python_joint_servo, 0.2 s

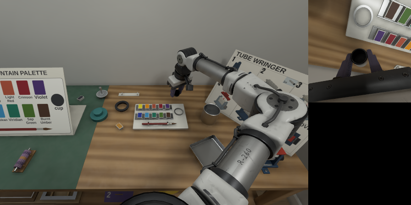R joints 55 99 -97 85 99 -73 -2, 840 -113 81, 16 8 -98, -51 86 -1, 37. Torso joints 654. Base. Head 0 45. Camera 251 0 598, 71 0 -71, 0 -100 0
arm.servo_j([0.959, 1.727, -1.701, 1.479, 1.731, -1.278, -0.031])
arm.gripper.move(0.037)
torso.move(0.654)
base.move(0.000, 0.000, 0.000)
head.move(0.000, 0.784)

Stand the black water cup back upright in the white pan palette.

arm.servo_j([0.886, 1.752, -1.726, 1.398, 1.770, -1.424, -0.300])
arm.gripper.move(0.027)
torso.move(0.653)
